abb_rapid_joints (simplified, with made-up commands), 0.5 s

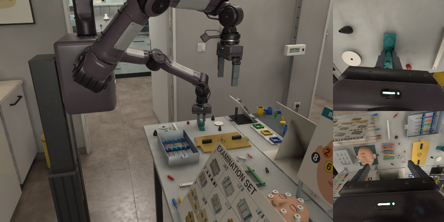R joints 144 21 -137 83 -78 51 136, 535 -203 450, 0 0 -100, 0 100 0, 110. L joints 77 17 -130 28 -55 30 13, 624 327 23, -1 0 -100, -98 20 1, 19. Torso joints 859. Base. Camera 142 -1073 709, 18 91 -38, 98 -20 -3
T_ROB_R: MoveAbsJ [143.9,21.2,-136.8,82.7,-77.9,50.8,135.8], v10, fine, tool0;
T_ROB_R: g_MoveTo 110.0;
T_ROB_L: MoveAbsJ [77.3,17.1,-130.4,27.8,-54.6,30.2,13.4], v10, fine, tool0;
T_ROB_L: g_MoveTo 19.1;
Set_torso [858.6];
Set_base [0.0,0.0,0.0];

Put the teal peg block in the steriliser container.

T_ROB_R: MoveAbsJ [143.9,21.3,-136.8,82.7,-77.9,50.8,135.8], v10, fine, tool0;
T_ROB_L: MoveAbsJ [89.3,27.9,-121.3,50.8,-64.2,18.6,19.7], v200, fine, tool0;
T_ROB_L: g_MoveTo 0.3;
Set_base [0.1,0.0,0.0];
